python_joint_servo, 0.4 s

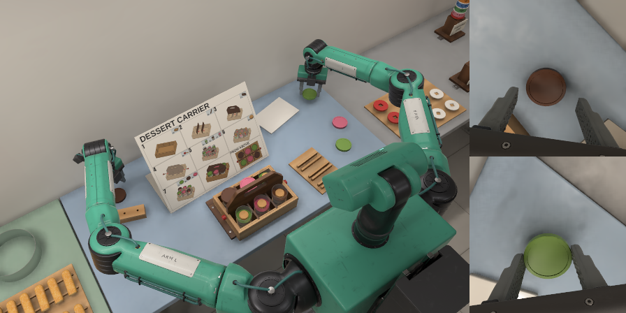R joints 89 41 -102 54 -83 79 58, 749 -434 36, -1 0 -100, -70 -71 1, 58. L joints 90 41 -102 58 -83 80 -133, 748 416 50, 1 0 -100, 51 -86 1, 73. Torso joints 563. Base. Camera -158 456 1280, 52 -30 -80, -53 -84 -3
right.servo_j([1.558, 0.710, -1.786, 0.949, -1.450, 1.386, 1.007])
right.gripper.move(0.058)
left.servo_j([1.579, 0.718, -1.777, 1.008, -1.457, 1.389, -2.329])
left.gripper.move(0.073)
torso.move(0.563)
base.move(0.000, 0.000, 0.000)

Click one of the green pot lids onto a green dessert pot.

right.servo_j([1.653, 0.770, -1.799, 1.269, -1.422, 1.446, 1.207])
right.gripper.move(0.048)
left.servo_j([1.591, 0.720, -1.776, 1.009, -1.455, 1.402, -2.329])
torso.move(0.554)
